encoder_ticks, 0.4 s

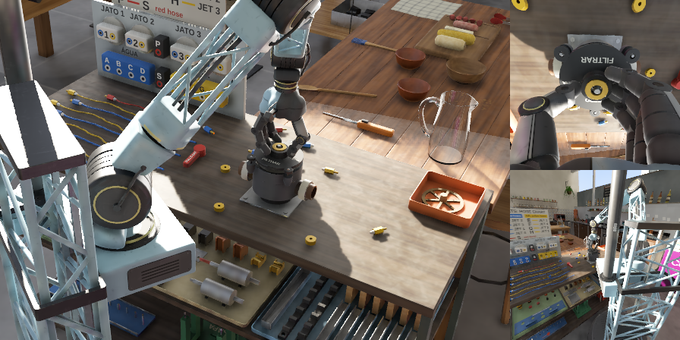R joints 23 37 57 118 -41 47 -62, 584 214 985, 0 3 -100, -49 87 3, 47, tips 0 -34 176, 30 24 177, 0 36 179, -30 23 177. Torso joints 518. Base. Camera -321 -1158 2010, 43 71 -56, 87 -50 4
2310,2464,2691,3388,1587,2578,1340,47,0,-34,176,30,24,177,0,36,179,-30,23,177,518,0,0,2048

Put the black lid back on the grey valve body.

2300,2473,2678,3391,1575,2567,1349,32,0,-32,176,30,23,176,0,32,179,-30,23,177,518,0,0,2048
